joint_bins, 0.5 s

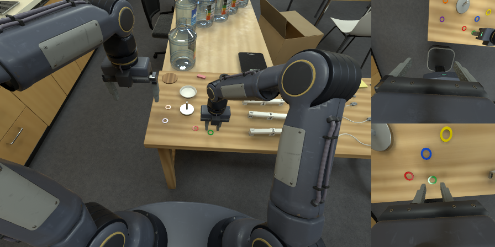R joints -18 48 -4 93 -23 47 33, 492 -86 48, 0 -1 -100, 0 -100 1, 37. L joints -22 12 -3 92 -18 84 23, 412 171 308, 0 0 -100, 0 -100 0, 110. Torso joints 514. Camera 46 5 697, 58 3 -82, 6 -100 0

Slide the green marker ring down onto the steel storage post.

128 132 128 126 128 126 129 86 128 128 128 128 128 128 128 255 128
